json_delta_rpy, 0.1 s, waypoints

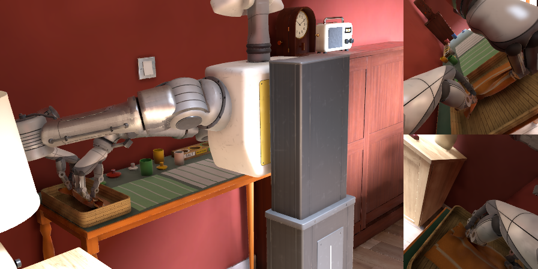R 483 307 65, 0 1 -100, 0 100 1, 0, tips 19 50 132, 25 63 134, 5 54 134, -12 56 131. L 625 307 64, 0 0 -100, 1 100 0, 0, tips 18 -48 133, 24 -62 134, 3 -50 134, -11 -52 131. Base. Camera -801 976 596, 73 -64 -24, -67 -74 -4

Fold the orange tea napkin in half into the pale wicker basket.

{"right": {"position": {"x": 0.4, "y": 3.0, "z": -3.1}, "rotation": {"roll": 2.5, "pitch": -0.1, "yaw": 0.0}, "thumb": {"thumb_x": 2.7, "thumb_y": 27.5, "thumb_z": -15.7}, "index": {"index_x": -3.0, "index_y": -13.5, "index_z": -5.8}, "middle": {"middle_x": 0.5, "middle_y": -9.6, "middle_z": -5.0}, "ring": {"ring_x": 0.0, "ring_y": -0.1, "ring_z": 0.0}}, "left": {"position": {"x": 0.7, "y": 3.2, "z": -3.3}, "rotation": {"roll": 0.2, "pitch": -0.2, "yaw": 0.4}, "thumb": {"thumb_x": 3.7, "thumb_y": -31.5, "thumb_z": -16.9}, "index": {"index_x": -1.1, "index_y": 15.4, "index_z": -6.4}, "middle": {"middle_x": 2.3, "middle_y": 8.1, "middle_z": -4.9}, "ring": {"ring_x": 0.2, "ring_y": -2.4, "ring_z": 0.6}}, "base": {"forward": 0.0, "left": 1.0, "turn_left": 0.0}}
